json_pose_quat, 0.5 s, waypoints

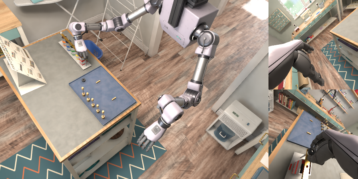R 535 -412 132, 1 0 -100, 17 99 0, 29, tips 15 25 124, 23 70 125, 5 69 125, -11 40 66, -27 38 59. L 592 425 292, 0 0 -100, -100 0 0, 96, tips 15 12 123, 26 -105 124, 5 -106 125, -16 -106 122, -40 -102 103. Base. Camera 958 645 1292, -40 -42 -82, -80 59 9
{"right": {"position": [0.535, -0.412, 0.132], "rotation": [0.004, 0.084, 0.996, 0.001], "gripper": 0.029, "thumb": [0.015, 0.025, 0.124], "index": [0.023, 0.070, 0.125], "middle": [0.005, 0.069, 0.125], "ring": [-0.011, 0.040, 0.066], "little": [-0.027, 0.038, 0.059]}, "left": {"position": [0.592, 0.425, 0.292], "rotation": [0.001, -0.707, 0.707, 0.000], "gripper": 0.096, "thumb": [0.015, 0.012, 0.123], "index": [0.026, -0.105, 0.124], "middle": [0.005, -0.106, 0.125], "ring": [-0.016, -0.106, 0.122], "little": [-0.040, -0.102, 0.103]}, "base": [0.000, 0.000, 0.000]}

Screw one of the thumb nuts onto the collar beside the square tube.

{"right": {"position": [0.535, -0.412, 0.134], "rotation": [-0.002, 0.031, 1.000, 0.000], "gripper": 0.009, "thumb": [0.015, 0.035, 0.123], "index": [0.022, 0.064, 0.125], "middle": [0.005, 0.063, 0.124], "ring": [-0.011, 0.040, 0.064], "little": [-0.027, 0.038, 0.058]}, "left": {"position": [0.592, 0.425, 0.293], "rotation": [0.000, -0.707, 0.707, 0.000]}}
